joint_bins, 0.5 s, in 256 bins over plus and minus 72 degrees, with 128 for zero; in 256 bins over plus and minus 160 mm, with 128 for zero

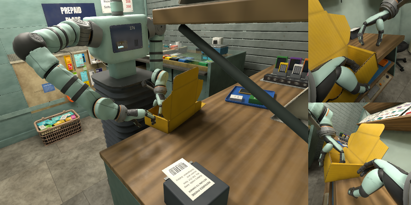R joints 73 65 -113 99 29 25 54, 416 -163 915, -12 48 -87, 63 71 30, 44, tips 13 11 105, 18 67 105, 4 68 105. L joints 3 -4 -35 108 25 -82 55, 353 -62 878, -11 -41 -91, -98 21 2, 37, tips 13 -16 105, 17 -64 105, 4 -66 104. Torso joints 337. Base. Camera 955 -521 1311, -72 55 -43, 63 78 -6

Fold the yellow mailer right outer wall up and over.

119 137 148 149 128 92 108 140 128 128 128 128 128 128 128 128 128 128 128 128 128 128 128 128 118 128 128 128 128 128 128 128 128 128 128 128 128 128
